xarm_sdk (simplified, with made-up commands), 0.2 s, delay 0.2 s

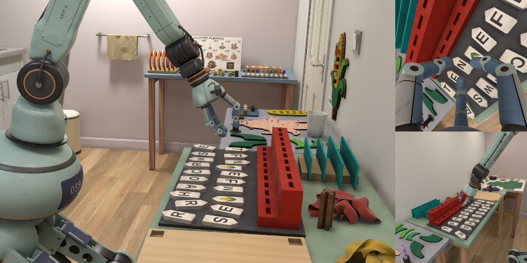R 459 84 870, 53 -2 -85, -85 0 -53, 36, tips 0 -27 146, 22 13 147, -22 13 147. Base. Camera 527 -1133 1204, -12 95 -27, 99 13 2
arm.set_servo_cartesian([459.4, 83.9, 869.7, -148.3, -1.0, -90.3])
arm.set_gripper_position(214)
arm.move_thumb(0.0, -26.8, 146.4)
arm.move_index(21.9, 12.8, 146.5)
arm.move_middle(-22.1, 12.9, 146.5)
base.move(0.0, 0.0, 0.0)

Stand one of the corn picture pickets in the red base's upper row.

arm.set_servo_cartesian([458.1, 83.6, 842.2, -146.2, -3.8, -92.2])
arm.set_gripper_position(231)
arm.move_thumb(0.0, -27.0, 146.6)
arm.move_index(23.6, 13.9, 147.0)
arm.move_middle(-23.8, 13.9, 147.0)
base.move(-0.1, 0.0, 0.0)
